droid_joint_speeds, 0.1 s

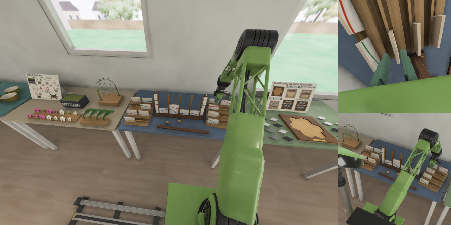R joints 10 50 92 1 39 -93, 927 -155 878, 0 1 -100, -99 13 0, 28. Torso joints 663. Base. Camera 22 203 1588, 71 8 -70, 11 -99 0

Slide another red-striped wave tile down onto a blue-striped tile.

[0.01, 0.02, 0.01, 0.00, -0.03, -0.01, 0.73, 0.000, 0.000, 0.000, 0.00]
